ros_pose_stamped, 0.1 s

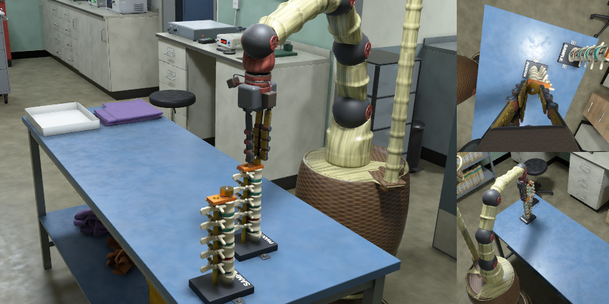R 508 401 267, 0 -1 -100, 84 55 -1, 27. Base. Camera 922 1626 749, -25 -90 -35, -96 26 2
pose: {position: {x: 0.5079, y: 0.4006, z: 0.2673}, orientation: {x: 0.476, y: 0.879, z: -0.005, w: 0.001}}
gripper: {position: 0.0268}
base: {forward: 0.0000, left: 0.0000, turn_left: 0.000}

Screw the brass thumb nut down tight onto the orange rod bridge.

pose: {position: {x: 0.5081, y: 0.4021, z: 0.2675}, orientation: {x: 0.678, y: 0.735, z: -0.006, w: 0.000}}
gripper: {position: 0.0161}
base: {forward: 0.0001, left: 0.0000, turn_left: 0.000}
